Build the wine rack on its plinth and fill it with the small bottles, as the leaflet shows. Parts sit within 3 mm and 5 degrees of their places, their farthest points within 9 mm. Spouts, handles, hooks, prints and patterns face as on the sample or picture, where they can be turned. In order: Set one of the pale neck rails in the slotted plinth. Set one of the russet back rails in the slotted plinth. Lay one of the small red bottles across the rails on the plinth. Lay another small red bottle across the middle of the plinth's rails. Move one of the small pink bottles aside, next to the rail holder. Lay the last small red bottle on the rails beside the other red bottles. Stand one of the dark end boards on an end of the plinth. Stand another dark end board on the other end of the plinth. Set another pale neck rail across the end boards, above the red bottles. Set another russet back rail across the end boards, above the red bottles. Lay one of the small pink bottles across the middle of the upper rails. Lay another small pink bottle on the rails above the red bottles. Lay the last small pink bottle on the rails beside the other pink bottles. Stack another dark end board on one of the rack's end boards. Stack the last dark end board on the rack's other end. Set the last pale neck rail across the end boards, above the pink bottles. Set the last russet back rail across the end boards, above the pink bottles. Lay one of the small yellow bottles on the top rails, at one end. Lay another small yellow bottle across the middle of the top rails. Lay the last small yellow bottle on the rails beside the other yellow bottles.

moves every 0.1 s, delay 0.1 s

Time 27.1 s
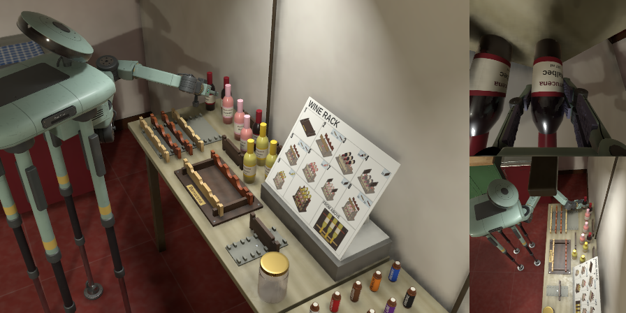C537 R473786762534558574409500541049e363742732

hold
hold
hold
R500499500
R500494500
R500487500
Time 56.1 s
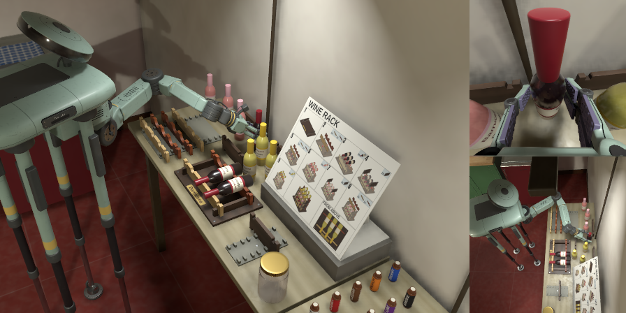C537 R528785679577557529535500406060e414752722

hold
R499500500500500500478
hold
hold
hold
hold
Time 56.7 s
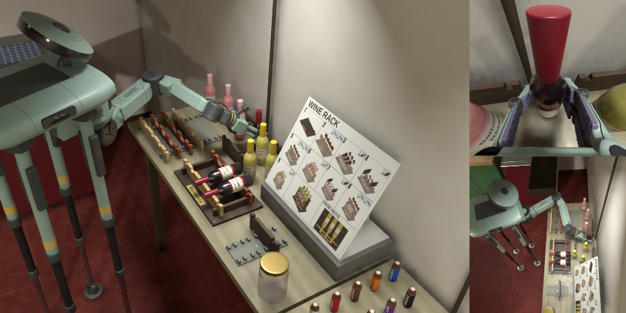C537 R528785679577557529535500406049e414752722

hold
hold
hold
R500497500
R500492500e499490499
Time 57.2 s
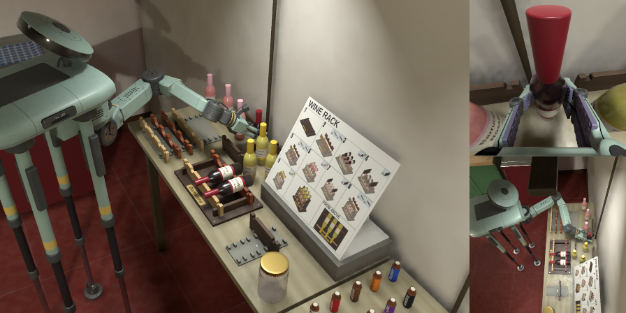C537 R528785679577557529535500406049e414751722

R501483500e499488499
R500475500e498486499
R499474500e499487498
R499477500
R500485500
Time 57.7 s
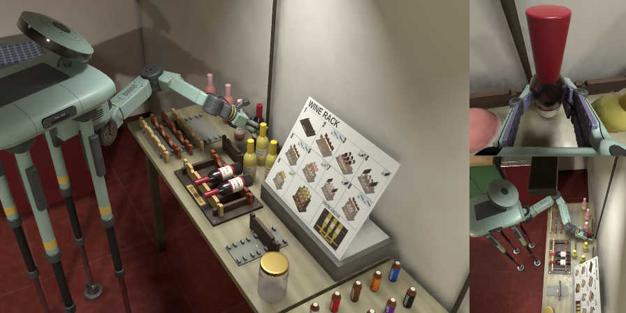C537 R528776679576558529535500406049e414745721

R500492500
hold
hold
hold
R498495498503503501500
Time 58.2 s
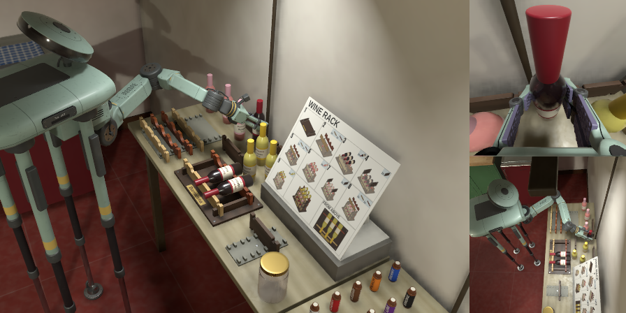C537 R528774679577557529535500406049e414744721

R496491496505506502500
R494488494508509504500
R493489492511512505500
R492490490515516507500
R490491490516518507500
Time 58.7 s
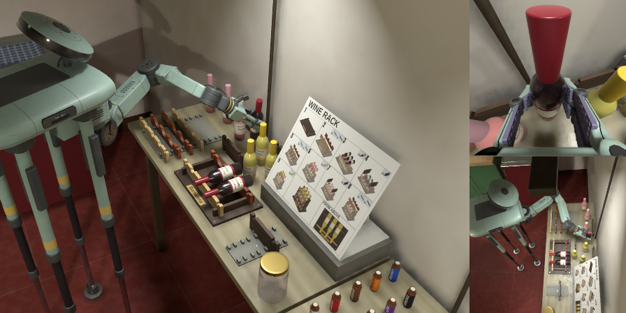C537 R526769676577560524516519403049e411737721

R489491489517519508500
R489492489517519508500
R490492488517519508500e498495499
R489493488518519508500e500500500
R489494488517519508500e501499499
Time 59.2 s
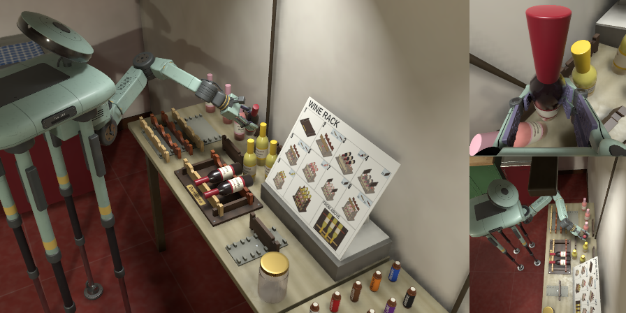C537 R520766670574565517477548415049e408732720

R490494489517519507500e502502500
R489494489517520508500e502500499
R489495489517519508500e501494497
R489496488518520508500e505500497
R489496488517520507500e506502497
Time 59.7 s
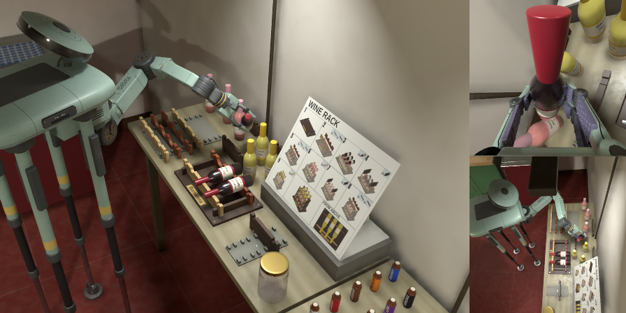C537 R515763663569571513443564448049e410731719

R488498489517519507500e503496496
R487499489517519507500e502492495
R487500487517520507500e506501497
R487501488517520507500e508505498
R485503487517520506500
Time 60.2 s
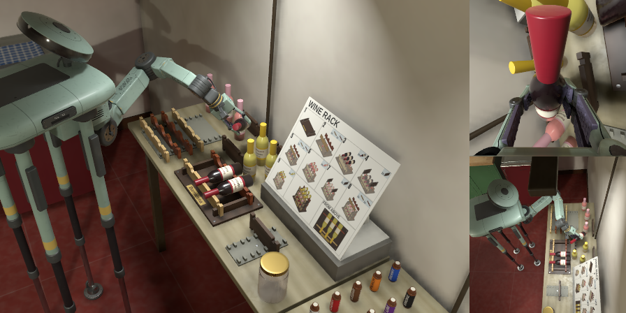C537 R508764657563577512423564493049e412732718

R483503485516520506500
R479504481517520506500e505493494
R477504479517520507500e513502492
R477506477518519508500e515499490
R477508478518518508500e514492486
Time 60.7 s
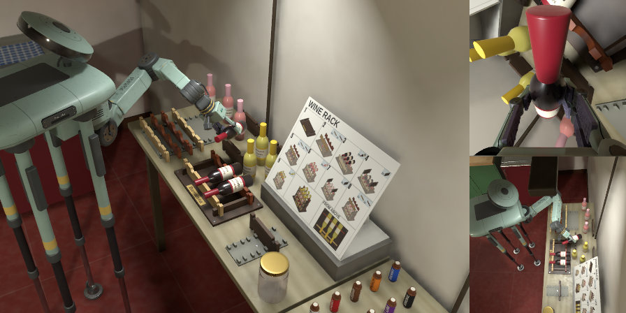C537 R498767646557581514422548541049e417730715

R477509478518518507500e518498486
R476511478518518507500e520501485
R477512479518518507500e517494482
R477512479518518507500e514488480
R479511481516516507500
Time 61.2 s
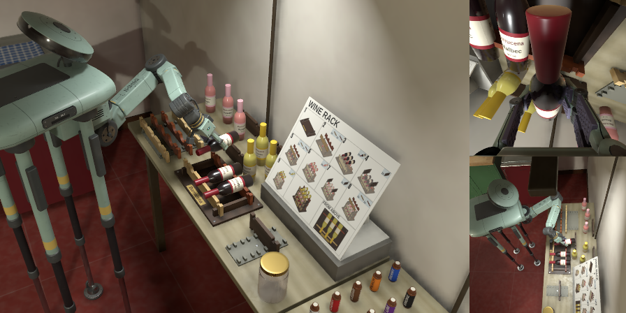C537 R485773635552582523438517576049e425727706

R482513484514513506500
R487515489510509504500
R492517492506506502500
R496520496503503501500
R498522499
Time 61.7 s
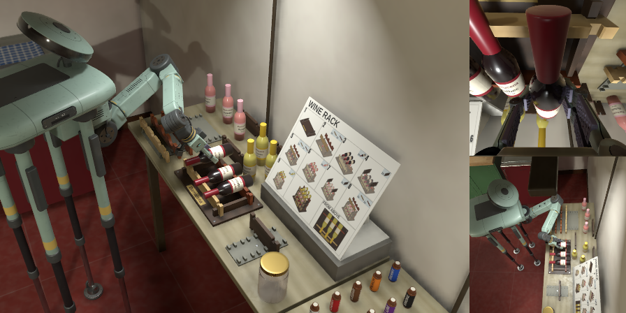C537 R480783629550582529450500587049e431725699

R500518500
R499515500
R500510500
R499507500
R499503499
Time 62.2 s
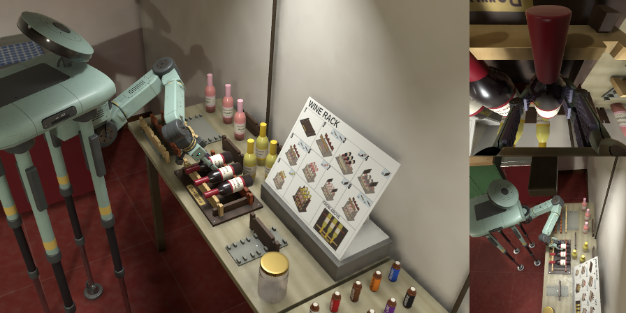C537 R480791629550582529450500587049e433728699

hold
hold
R500500500
R500499500
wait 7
R500499500500500500510
R500500500
hold
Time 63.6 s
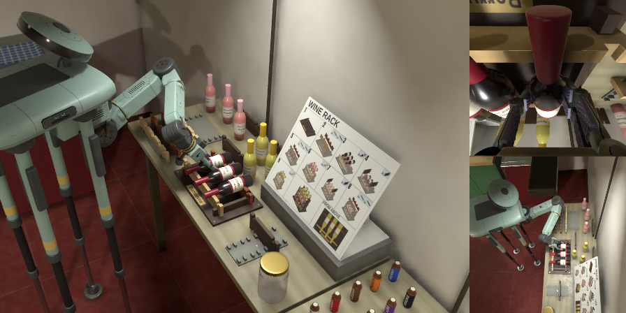C537 R480791629550582529450500587053e433728699

hold
hold
R499495499
R497487498
R496477498
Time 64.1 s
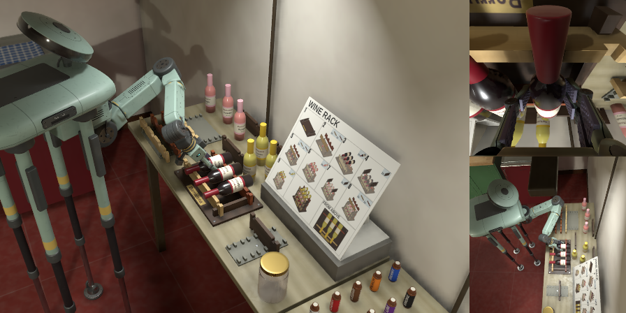C537 R479789629550582529450500587059e433726699

R495470497500501500476
R496469498499499500500
R498475501498496501500
R502482505497492501500
R506487510495487501500
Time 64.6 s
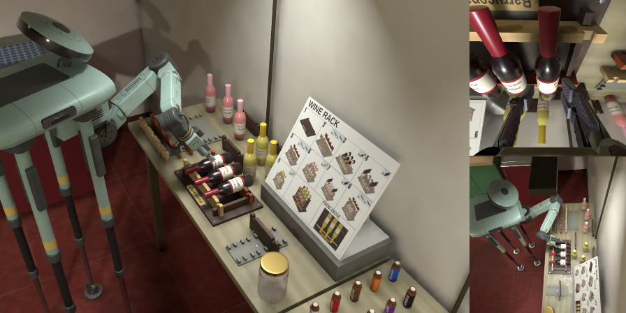C537 R477775628548583529447501585041e429721699

R510491514492482502500
R513492517490478503500
R515493519490475503500e500506505
R516494520490474502500
R516496520489474502500
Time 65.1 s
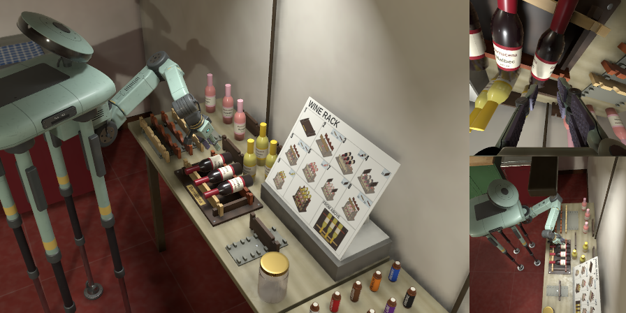C537 R484770637533589530419510558035e428723701

R515498520489475503500
R515500519489475503500
R515503518489475503500
R515505518489475503500
R515506518489475503500
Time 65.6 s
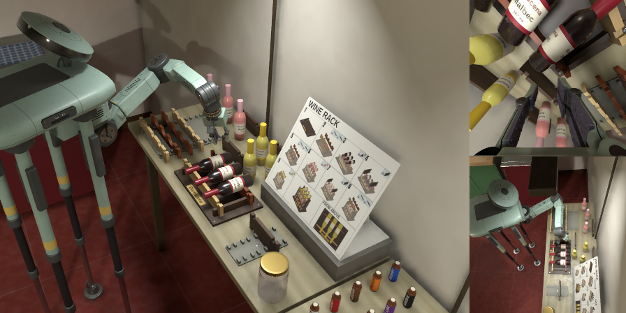C537 R491770647515596522402513512035e428727704

R515507518489475503500
R514508517489475503500
R513509516490476503500
R512510514491479503500
R510511512493484502500
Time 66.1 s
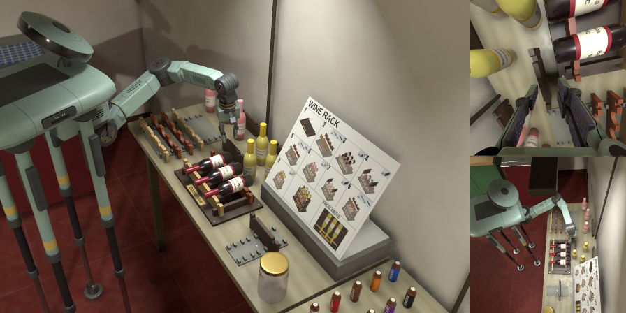C537 R499775657503600506406505465035e428733707

R508513509495488501500
R504509505497493500500
R502504502499497500500
hold
hold
